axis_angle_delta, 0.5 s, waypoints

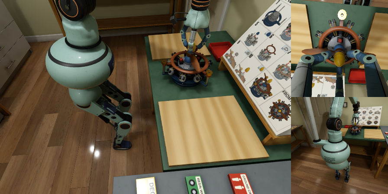R 428 -159 967, -1 0 -100, 44 90 -1, 45, tips 0 -31 146, 26 15 147, -27 15 147. Base. Camera 204 -758 1342, 2 67 -74, 100 -8 -4

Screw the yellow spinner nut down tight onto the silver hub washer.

position: 0.1 0.0 -0.4; rotation: 0.00 0.00 1.00 56.8; gripper: 1.3; thumb: 0.0 1.3 -0.1; index: -1.3 -0.7 -0.2; middle: 1.4 -0.8 -0.2
base: 0.0 0.0 0.0
